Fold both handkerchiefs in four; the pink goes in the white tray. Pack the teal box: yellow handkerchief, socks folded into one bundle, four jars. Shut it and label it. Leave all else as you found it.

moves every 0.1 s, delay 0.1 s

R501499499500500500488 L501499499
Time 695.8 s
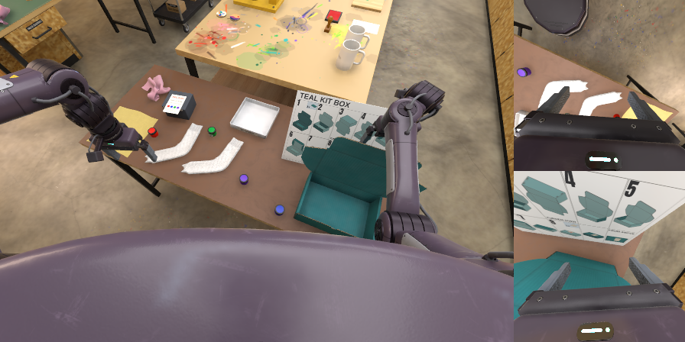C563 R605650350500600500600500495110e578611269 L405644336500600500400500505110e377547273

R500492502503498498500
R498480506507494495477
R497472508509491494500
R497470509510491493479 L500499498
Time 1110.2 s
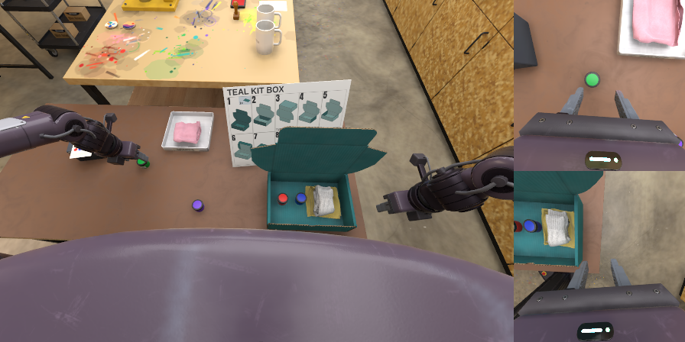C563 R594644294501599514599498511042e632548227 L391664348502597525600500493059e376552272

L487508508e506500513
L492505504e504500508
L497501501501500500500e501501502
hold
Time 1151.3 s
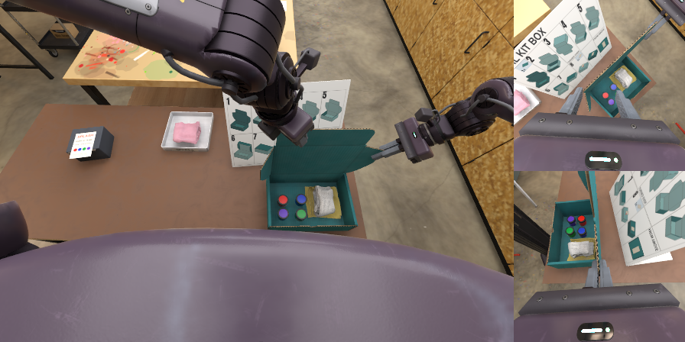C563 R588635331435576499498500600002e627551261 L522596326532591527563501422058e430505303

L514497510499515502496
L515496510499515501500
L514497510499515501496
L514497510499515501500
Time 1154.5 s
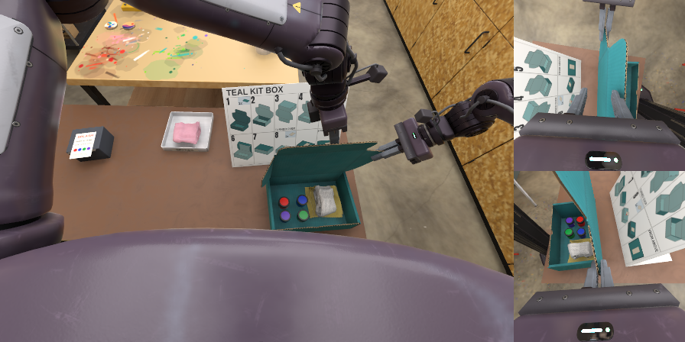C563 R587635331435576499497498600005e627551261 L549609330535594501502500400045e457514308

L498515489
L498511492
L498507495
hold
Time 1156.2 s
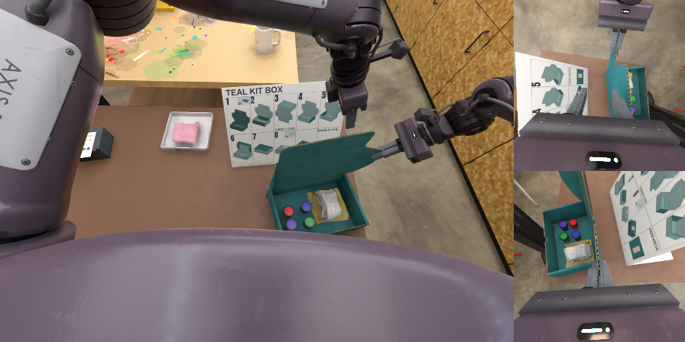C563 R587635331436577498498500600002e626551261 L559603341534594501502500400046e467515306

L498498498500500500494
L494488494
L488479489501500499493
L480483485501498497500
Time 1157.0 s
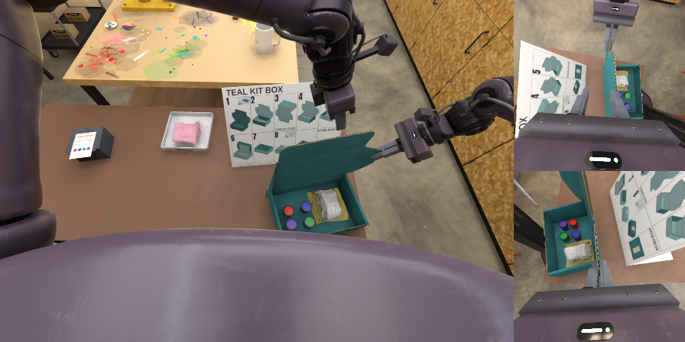C563 R588635331436577498498500600002e627551261 L547597332541591505508502400035e446509307

L474499480502495495500
L473499480502495494500
R499499499 L473498481501495494497e466500494
L473498481501495494500
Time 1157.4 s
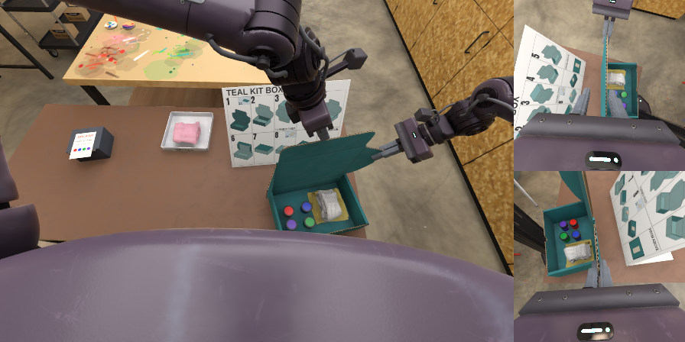C563 R588635331436577498498500600002e627551262 L536596324548587511517504402032e430509305

L474500482501495495500
L482506488501497495500
L491510495501499496500
L497508499
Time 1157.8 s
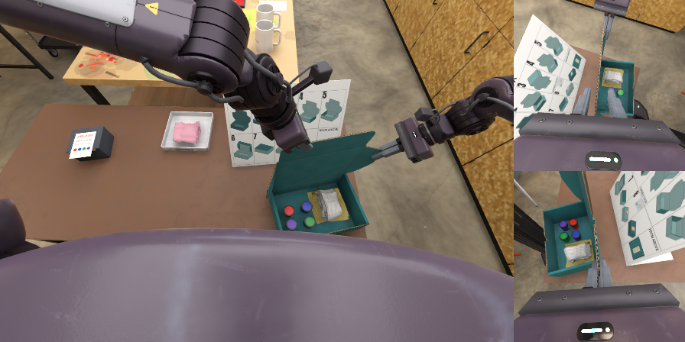C563 R588635332436577498498500600002e627551262 L527598319554583516523504403032e420512304

L499502500500500499500
L499500498
hold
hold
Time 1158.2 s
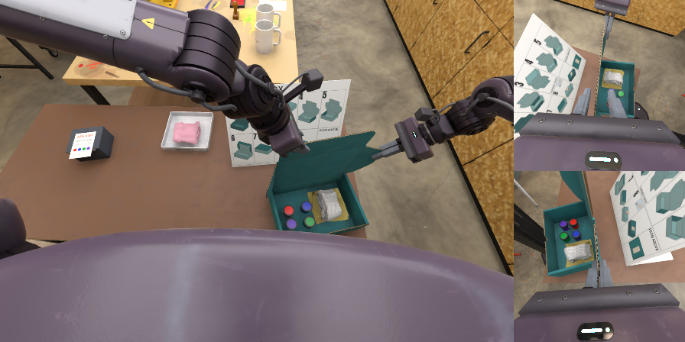C563 R588635331436577498498500600002e627551262 L527599319555582516523503403032e419512304

hold
L503506502499500500495
L507512504498500500492
L509514504498500499500
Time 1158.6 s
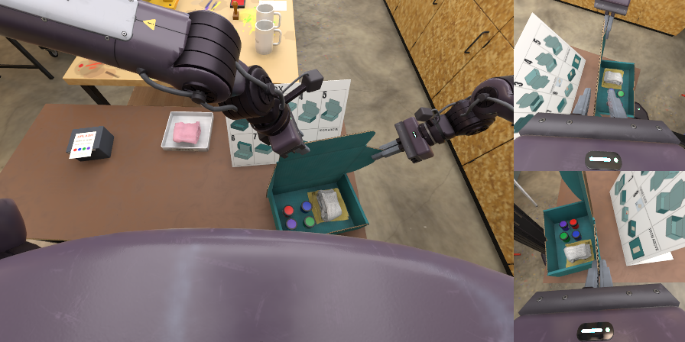C563 R588635331436577498498500600002e627551262 L528601320555582515523502403032e421514306

L509514504499500499487
L508513502
L507513501500500500495
L508513501
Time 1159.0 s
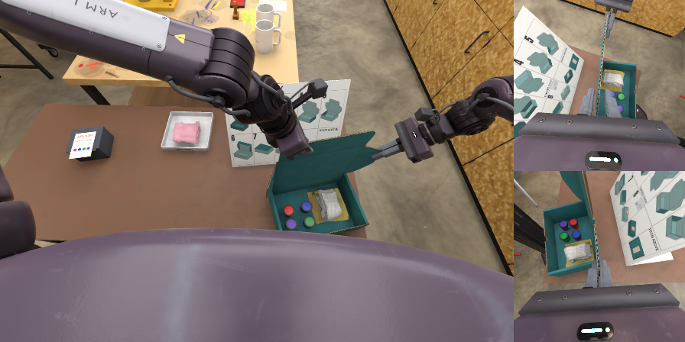C563 R588635331436577498498500600002e627551262 L533607321556582514523501403014e426518309

L508512501
L504507500
hold
hold
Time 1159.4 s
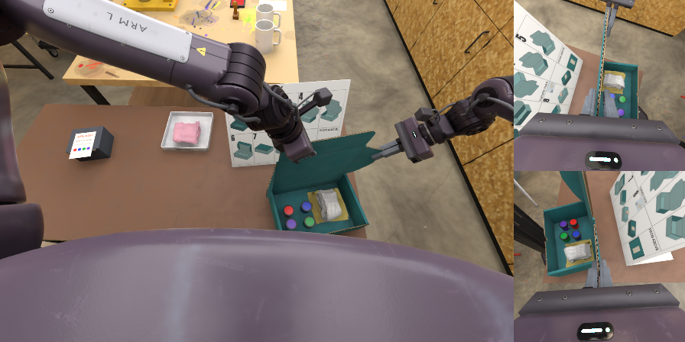C563 R588635331436577498498500600002e627551262 L535612322556582513523500403014e429521311

hold
L499499499500500500486
hold
hold
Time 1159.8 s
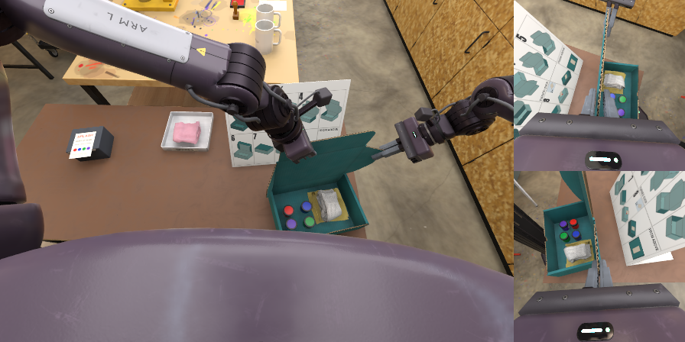C563 R588635331436577498498500600002e627551262 L535612322556582513523500403009e429521311

hold
hold
hold
L498499502500502499500
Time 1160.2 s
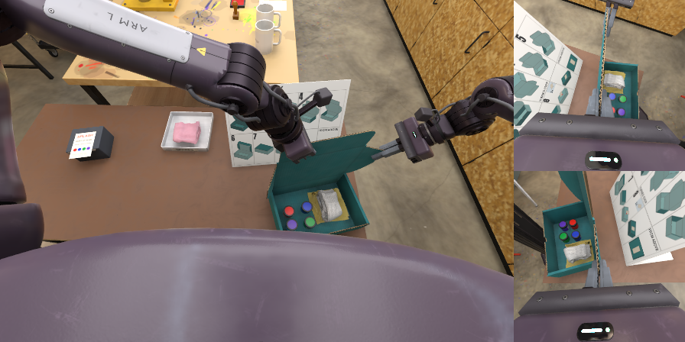C563 R588635331436577498498500600002e627551262 L535612322556582513522500403003e429521311

L497499505500504499500
L497499507500505499500
L497499507501505500500e501499500
L498499506501504500500e502498500
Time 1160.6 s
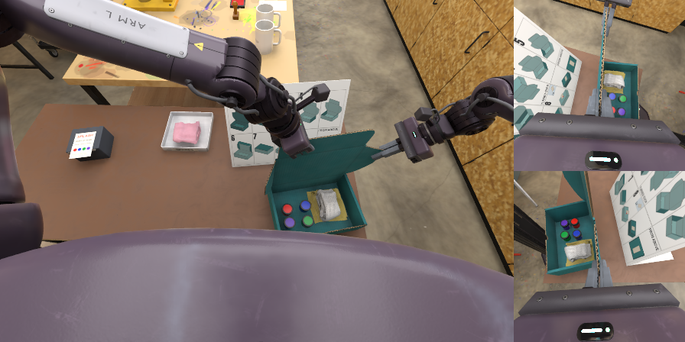C563 R588635331436577498498500600002e627551262 L535612325556582509515500401003e428521311

L498499506500504499500e501500500
L498499507500505499500e501502501
L498499507501505499500
L498499506501504500500
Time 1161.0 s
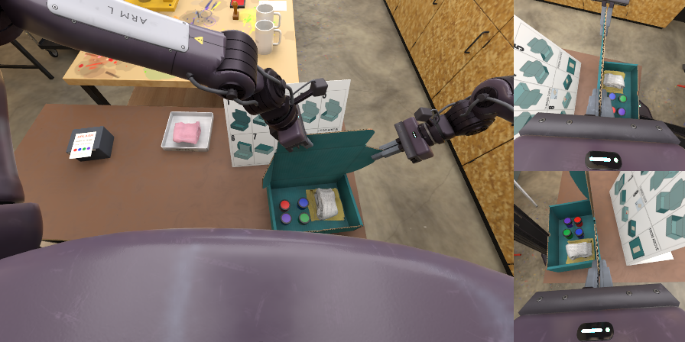C563 R588635331436577498498500600002e627551262 L534612328557582504508500400003e428521311

L498499506501504500500
L498499507501505499500
L499499506500505499500
L499499504
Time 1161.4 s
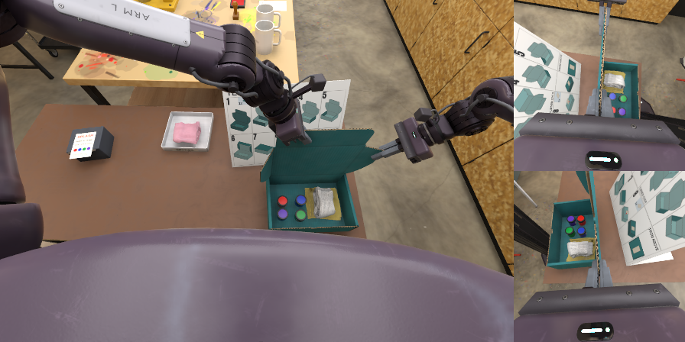C563 R588635331436577498498500600002e627551262 L534612331557582500500500400003e428521311

hold
hold
hold
L499500497509500500500
L499501495516500500500
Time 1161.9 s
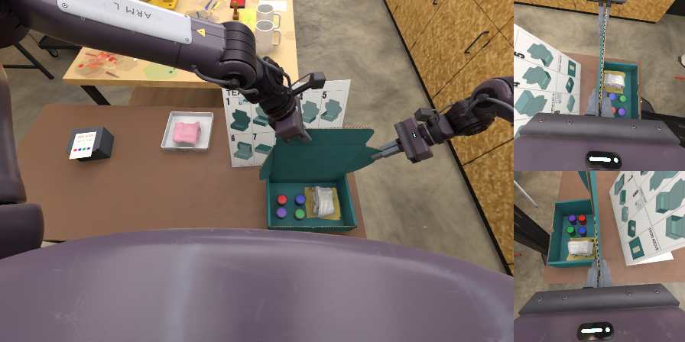C563 R588635331436577498498501600002e627551262 L534612331557582501500501400003e429520311

L499502494518500500500
L499502494519500500500
L499503495519500500500
L499503495519500500500
